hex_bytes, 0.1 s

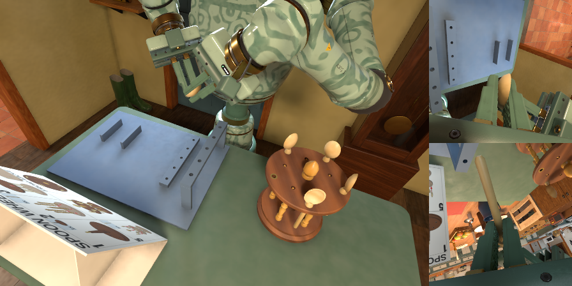R -33 275 448, 37 66 -65, 92 -21 32, 8. L -25 254 403, -61 73 30, -63 -68 37, 8. Camera 581, 4 69 72, 100 -6 0

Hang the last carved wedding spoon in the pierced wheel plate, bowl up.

800800800800800800FFF800800800800800800FFB
